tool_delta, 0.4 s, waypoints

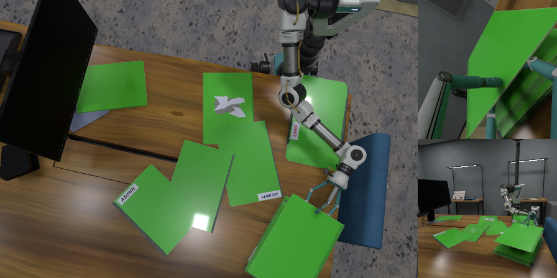R 448 1301 10, -53 21 -82, 11 98 18, 61, tips 0 21 183, 34 29 199, -34 29 200. Base. Camera 1418, 1 97 25, 100 -1 0

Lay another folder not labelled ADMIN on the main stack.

R502499500501500500500t500513492i499490500m501490500 B514503516
